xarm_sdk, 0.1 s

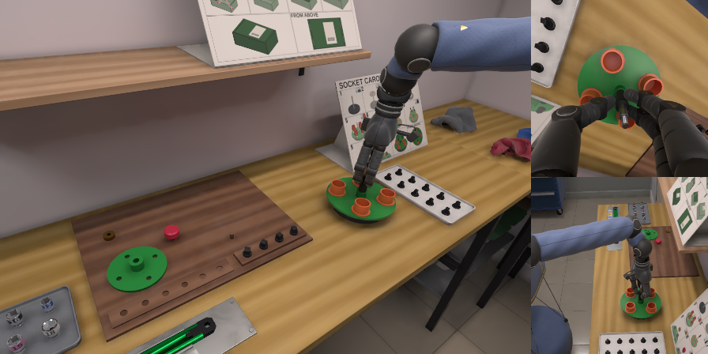R 759 -290 104, 0 6 -100, -50 86 5, 12, tips 0 -18 176, 15 16 178, -15 18 178. Base. Camera 262 327 574, 71 -43 -55, -48 -87 6
arm.set_servo_cartesian([758.6, -289.9, 104.0, 177.2, 1.9, -149.9])
arm.set_gripper_position(68)
arm.move_thumb(0.0, -17.7, 176.4)
arm.move_index(15.2, 16.4, 177.7)
arm.move_middle(-15.2, 17.7, 178.2)
base.move(0.0, 0.0, 0.0)

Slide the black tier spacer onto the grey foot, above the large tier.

arm.set_servo_cartesian([759.0, -288.7, 111.5, 177.2, 1.9, -149.9])
arm.set_gripper_position(114)
arm.move_thumb(0.0, -23.7, 176.4)
arm.move_index(15.2, 22.5, 177.7)
arm.move_middle(-15.2, 23.7, 178.2)
